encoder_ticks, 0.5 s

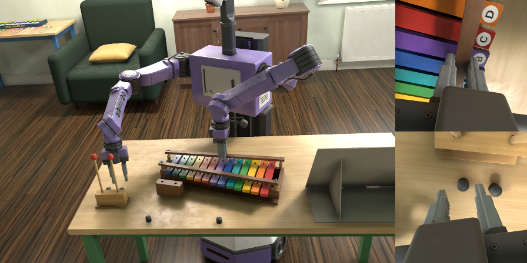R joints 91 23 79 58 -57 -83 12, 667 -142 63, 14 15 -98, 71 -70 -1, 37. L joints 137 39 42 129 -49 -69 18, 380 151 101, 0 -1 -100, -93 -36 0, 17. Torso joints 658. Base. Camera 1467 859 913, -70 -53 -48, -57 82 -8
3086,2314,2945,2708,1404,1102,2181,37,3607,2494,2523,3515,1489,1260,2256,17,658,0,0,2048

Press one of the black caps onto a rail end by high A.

3085,2314,2945,2708,1404,1102,2181,37,3589,2485,2514,3514,1460,1283,2261,10,658,0,0,2048
